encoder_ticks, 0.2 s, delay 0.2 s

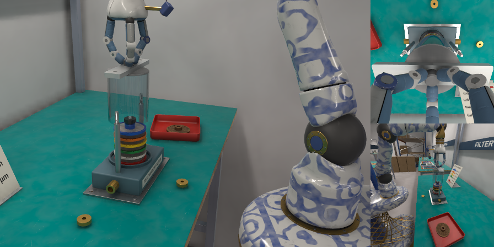R joints 60 25 56 71 -21 94 -53, 480 -191 302, -1 0 -100, 73 69 -1, 16, tips 0 -16 145, 14 8 145, -13 8 144. Torso joints 422. Base. Camera 393 639 475, -6 -93 -36, -100 4 5
2734,2337,2680,2852,1809,3122,1450,16,0,-16,145,14,8,145,-13,8,144,422,0,0,2048

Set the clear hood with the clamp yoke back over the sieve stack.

2753,2329,2675,2926,1812,3054,1453,1,0,1,136,-6,-6,131,7,-4,130,422,0,0,2048
